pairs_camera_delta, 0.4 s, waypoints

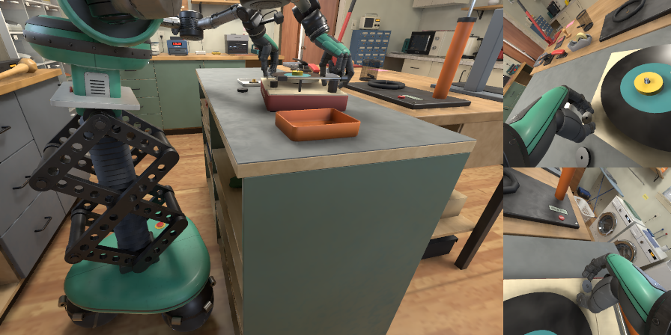R 251 -262 771, -1 88 47, 87 24 -43, 35, tips 16 22 124, 23 72 126, 7 72 125, -10 40 65, -21 39 59. L 62 -351 924, -2 88 47, -62 36 -70, 16, tips 14 -30 124, 23 -59 125, 5 -63 125, -10 -43 55, -22 -42 50. Base. Camera 1057, 1 -88 -47

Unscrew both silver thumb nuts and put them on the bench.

R: position x=-1 y=+1 z=+0 rotation rx=-0.1 ry=-0.3 rz=+0.1 grip=-9 thumb thumb_x=-1 thumb_y=+4 thumb_z=+1 index index_x=+0 index_y=-6 index_z=+0 middle middle_x=+0 middle_y=-5 middle_z=+0 ring ring_x=+0 ring_y=+0 ring_z=+0 little little_x=+0 little_y=+0 little_z=+1 | L: position x=+0 y=+0 z=+0 grip=-15 thumb thumb_x=+3 thumb_y=-24 thumb_z=-9 index index_x=-2 index_y=+13 index_z=-5 middle middle_x=+0 middle_y=+15 middle_z=-6 ring ring_x=+0 ring_y=+0 ring_z=+0 little little_x=+0 little_y=+0 little_z=+0 | base forward=+0 left=+0 turn_left=+0.0
